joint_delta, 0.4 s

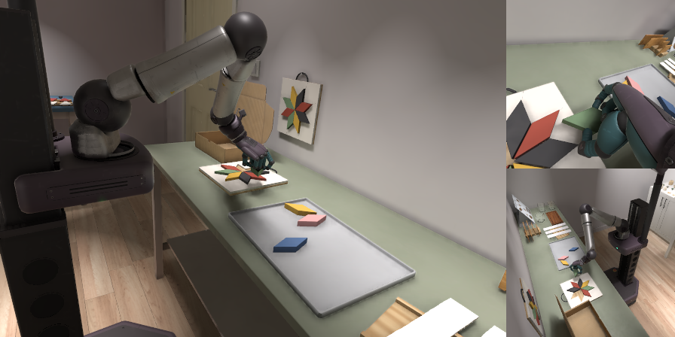R joints 23 61 55 111 69 -69 -27, 557 79 81, 23 15 -96, 57 -82 1, 23, tips 16 21 107, 17 72 108, 6 45 62, -10 43 56, -22 42 51. Torso joints 716. Base. Camera -48 -748 465, 54 76 -35, 83 -55 8

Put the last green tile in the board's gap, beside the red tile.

R334564513346541449451485t501512497i502488496m500500500r500500500l500500500
